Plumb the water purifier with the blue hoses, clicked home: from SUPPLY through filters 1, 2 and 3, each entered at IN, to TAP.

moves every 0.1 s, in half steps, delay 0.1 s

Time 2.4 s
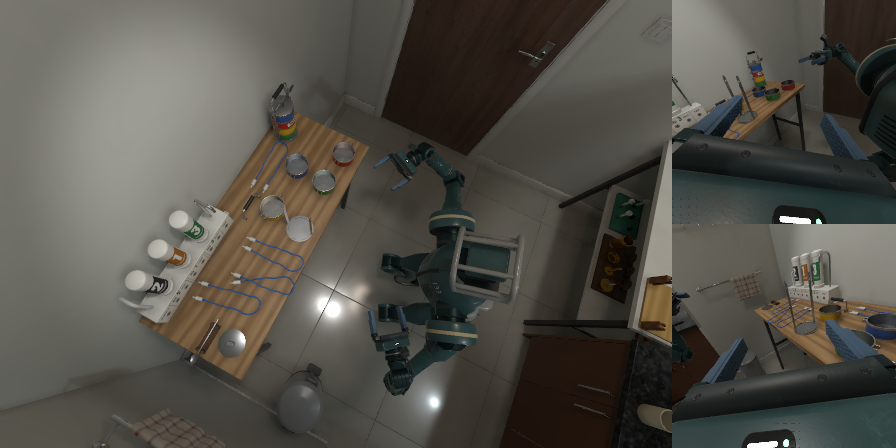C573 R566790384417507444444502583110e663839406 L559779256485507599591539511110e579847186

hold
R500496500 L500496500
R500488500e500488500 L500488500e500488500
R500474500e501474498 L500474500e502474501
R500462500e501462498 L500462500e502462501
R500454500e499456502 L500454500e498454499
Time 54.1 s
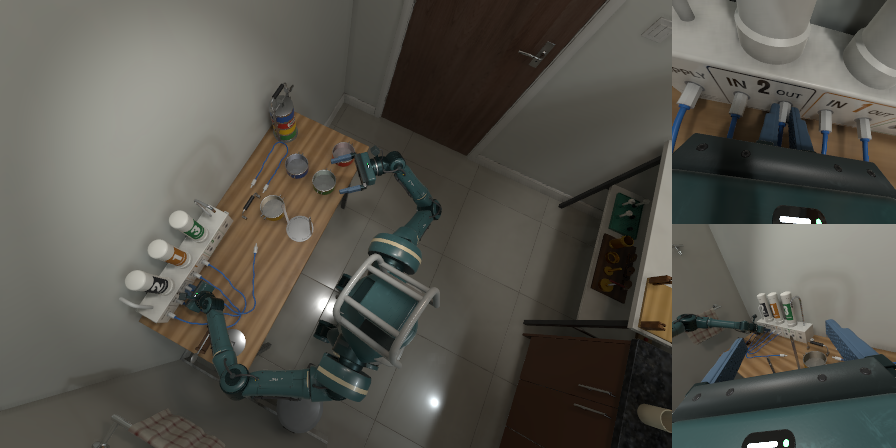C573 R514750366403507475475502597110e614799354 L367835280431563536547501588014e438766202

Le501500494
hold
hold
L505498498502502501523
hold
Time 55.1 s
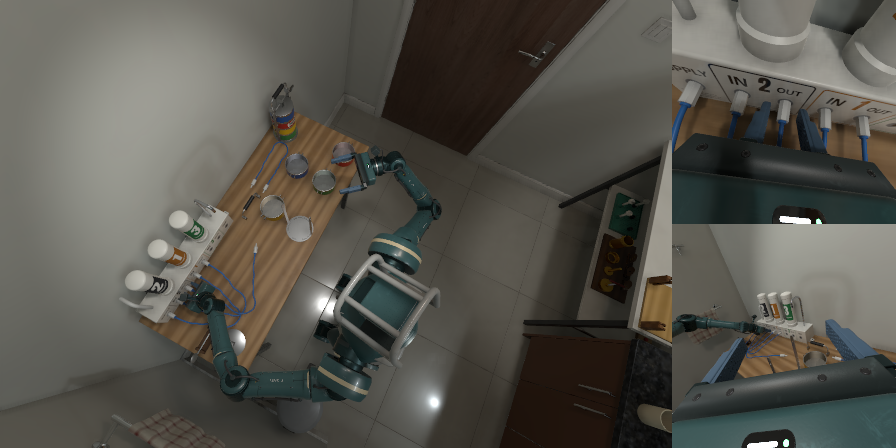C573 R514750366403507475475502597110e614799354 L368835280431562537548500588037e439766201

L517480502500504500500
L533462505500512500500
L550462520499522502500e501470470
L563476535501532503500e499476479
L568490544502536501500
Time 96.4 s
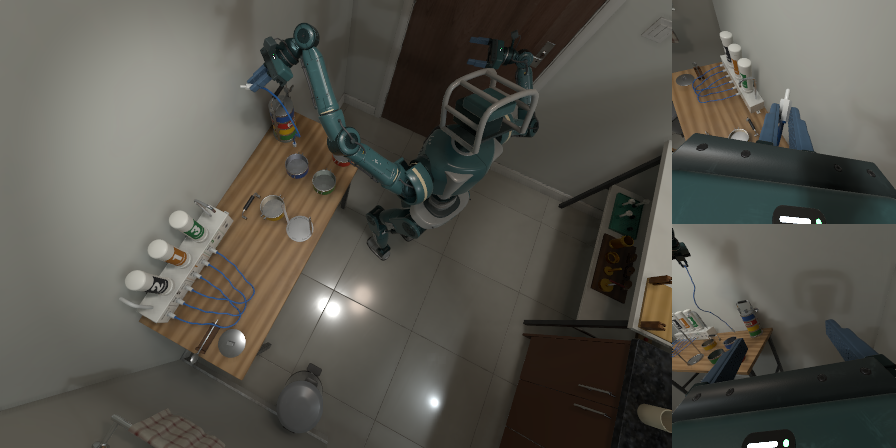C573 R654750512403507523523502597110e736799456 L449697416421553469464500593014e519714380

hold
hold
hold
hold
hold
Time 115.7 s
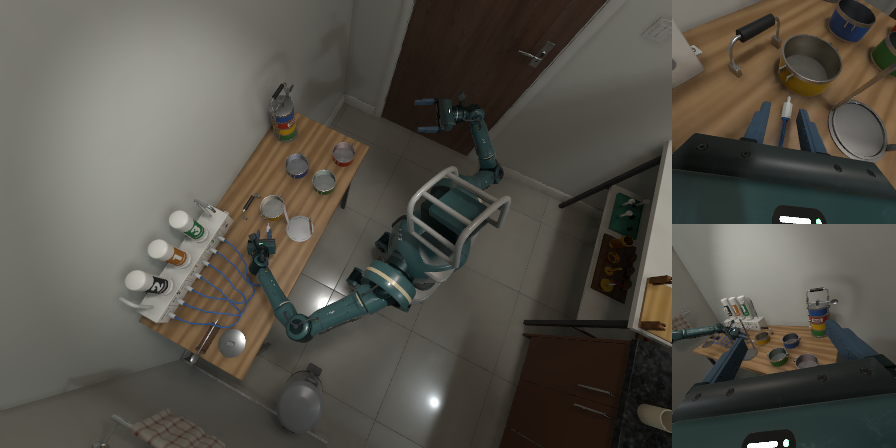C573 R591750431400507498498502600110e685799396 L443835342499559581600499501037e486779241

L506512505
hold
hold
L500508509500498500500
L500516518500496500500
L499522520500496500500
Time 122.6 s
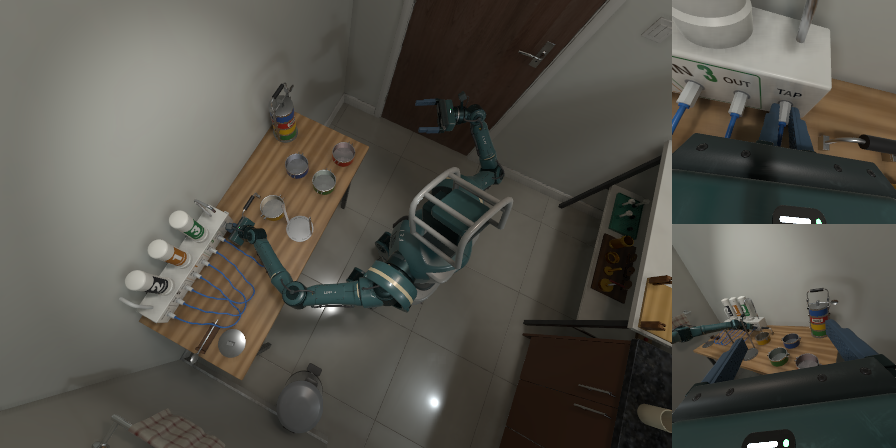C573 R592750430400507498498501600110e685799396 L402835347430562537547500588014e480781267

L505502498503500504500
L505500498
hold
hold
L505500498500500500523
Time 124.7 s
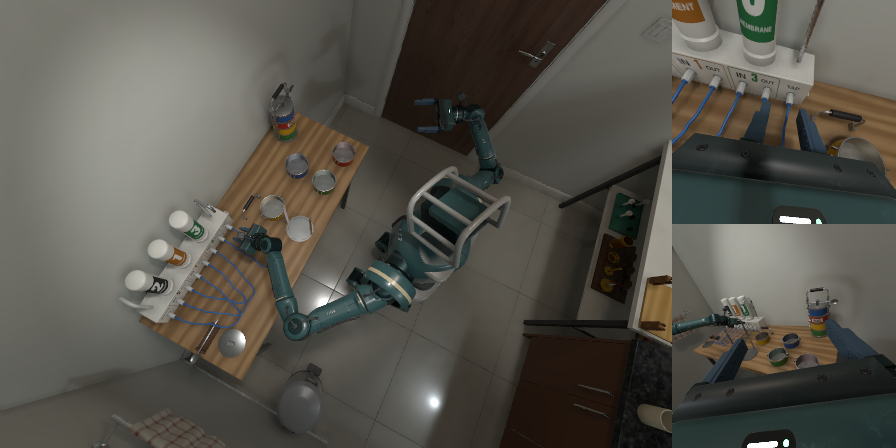C573 R591750431400507498498502600110e685799396 L421807330428558537546500589037e486768237

L522474477
L513484486500500500500
L505492494
hold
hold
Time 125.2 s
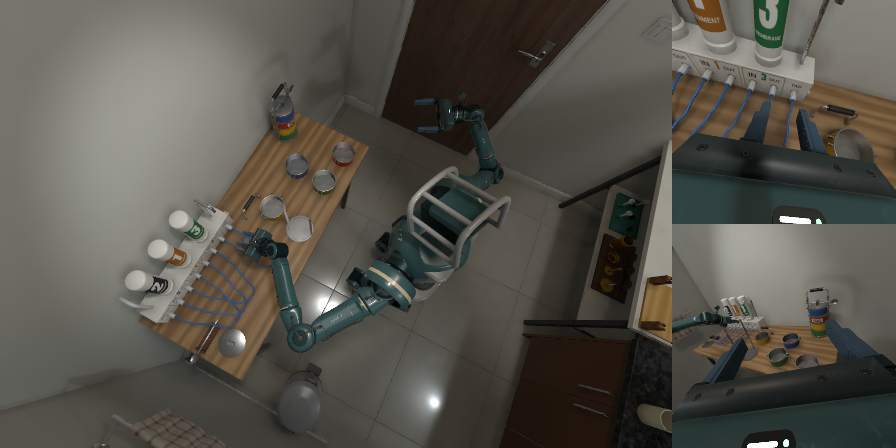C573 R591750431400507498498502600110e685799396 L425802325427558537545500589037e487767233

hold
hold
hold
hold
hold
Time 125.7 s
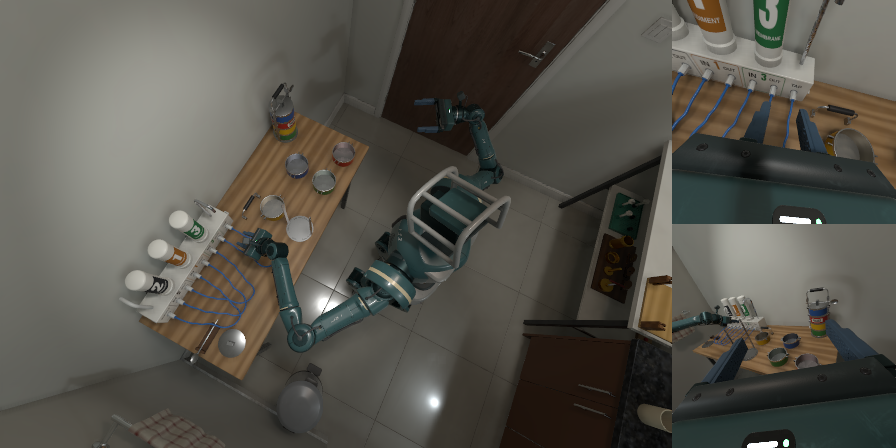C573 R591750431400507498498502600110e685799396 L425802326427558537545500589037e487767233

hold
hold
hold
hold
hold
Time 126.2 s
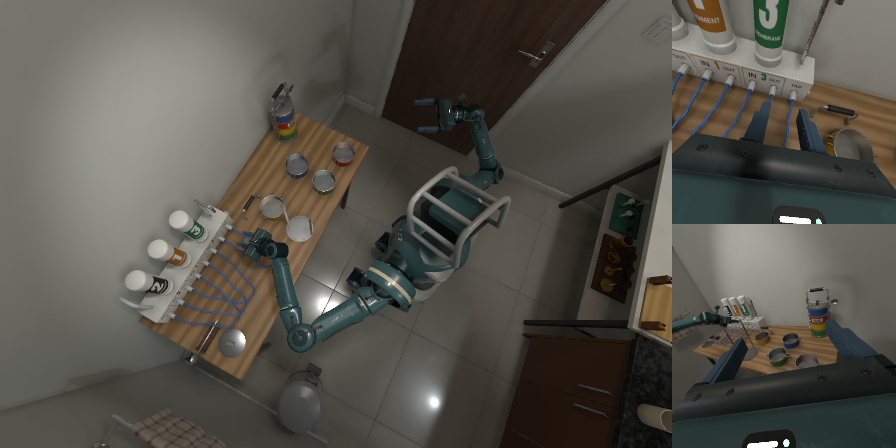C573 R591750431400507498498502600110e685799396 L425802326427558537545500589037e487767233

done
